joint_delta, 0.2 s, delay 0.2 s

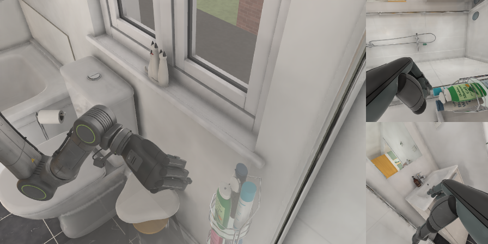R joints -23 46 132 -29 -85 154, 413 -645 954, 86 -33 -38, -34 -94 4, 114, tips 18 -13 147, 25 124 148, 5 125 149, -15 125 145, -33 123 122. L joints 15 -1 130 17 -76 -74, 641 181 998, 81 25 -53, -37 92 -12, 0, tips 25 -53 95, 21 -57 148, 7 -52 88, -12 -48 79, -26 -46 71. Torso joints 754. Camera 662 -238 1593, -5 72 -69, 100 6 -1

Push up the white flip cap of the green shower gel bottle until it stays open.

R500500500501500500500 L510505520509452532500t500500500i500500500m501501501r500500500l500500501
